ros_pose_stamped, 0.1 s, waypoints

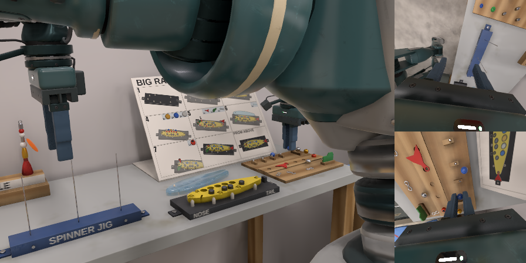R 511 -377 41, 0 0 -100, 100 0 0, 13. L 323 316 201, 0 0 -100, 100 0 0, 63. Base. Camera -233 405 341, 83 -50 -23, -52 -85 -3
right_pose: {position: {x: 0.5110, y: -0.3774, z: 0.0411}, orientation: {x: -0.707, y: -0.707, z: 0.000, w: 0.001}}
right_gripper: {position: 0.0135}
left_pose: {position: {x: 0.3228, y: 0.3158, z: 0.2010}, orientation: {x: 0.706, y: 0.708, z: 0.001, w: 0.000}}
left_gripper: {position: 0.0631}
base: {forward: 0.0000, left: 0.0000, turn_left: 0.000}

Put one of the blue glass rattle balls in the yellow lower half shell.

right_pose: {position: {x: 0.5033, y: -0.3507, z: 0.0636}, orientation: {x: -0.705, y: -0.709, z: -0.001, w: -0.002}}
right_gripper: {position: 0.0097}
left_pose: {position: {x: 0.3235, y: 0.3146, z: 0.2010}, orientation: {x: 0.704, y: 0.710, z: -0.002, w: -0.001}}
base: {forward: -0.0002, left: 0.0002, turn_left: 0.000}
